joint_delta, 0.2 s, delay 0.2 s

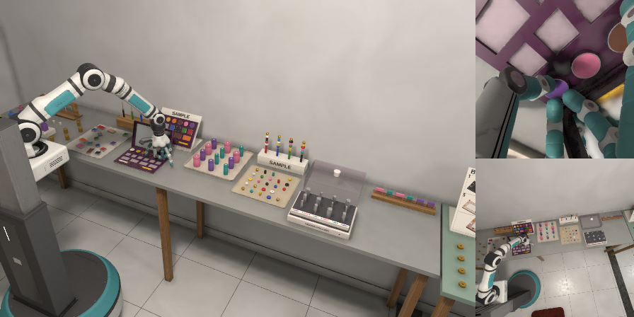R joints 30 55 84 2 38 -24, 599 -307 31, 6 -1 -100, 99 -13 6, 14, tips 0 -13 145, 90 -29 145, 9 14 146, -9 13 146, -90 -29 144. Torso joints 722. Base. Camera -910 -1374 1219, 78 32 -55, 40 -92 4

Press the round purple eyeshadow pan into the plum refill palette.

R495471525500504504523t500486502i521493486m506508501r494509501l479493487 B500500500
